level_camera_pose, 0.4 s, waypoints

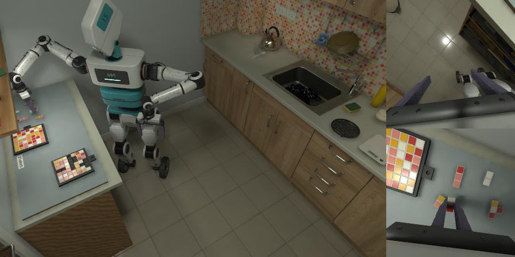R -1099 1182 1330, 0 100 0, -67 -1 74, 23. L -241 1150 1059, 0 100 0, -99 0 15, 128. Base. Camera 1256, 1 72 70, 100 -1 0
R225796583500600500433499574023 L440787515500600500401500515128 B500500500

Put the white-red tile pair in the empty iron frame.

R248795552500600500436500577014
